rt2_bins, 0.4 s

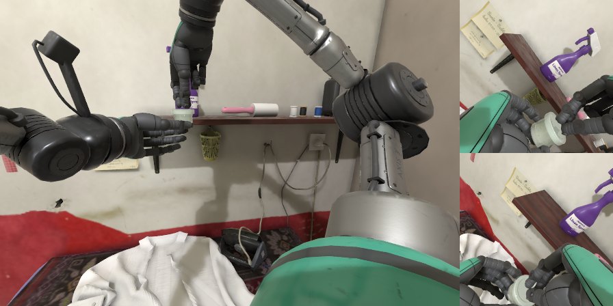R 350 -352 49, 0 0 -100, 87 -49 0, 0, tips 15 41 125, 24 53 126, 6 51 126, -10 40 66, -22 39 59. L 352 -342 0, -30 -95 -1, -94 30 14, 19, tips 14 -27 125, 21 -74 127, 4 -48 125, -12 -53 122, -28 -55 109. Camera 57 -78 39, 53 -81 -25, -83 -55 1

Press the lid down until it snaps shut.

0 128 128 123 128 128 128 255 129 137 125 127 126 127 128 123 126 128 128 126 129 129 126 128 128 130 128 128 128 245 128 128 128 128 128 128 128 128 128 128 128 128 128 128 128
